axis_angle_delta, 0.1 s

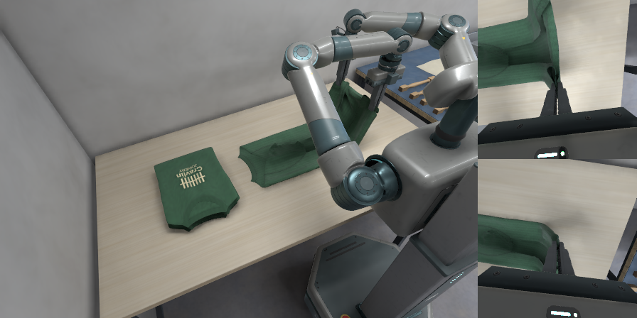R 619 -119 218, 0 4 -100, -1 -100 -4, 5. L 403 -118 218, 0 4 -100, -1 -100 -4, 4. Base. Camera -253 660 897, 67 -20 -72, -37 -92 -9

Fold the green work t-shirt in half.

right position: 0.0 3.3 2.0; rotation: -0.98 0.20 0.01 1.1; gripper: 0.0
left position: 0.0 3.3 2.0; rotation: -1.00 -0.08 0.04 0.8; gripper: 0.0
base: 0.0 0.0 0.0
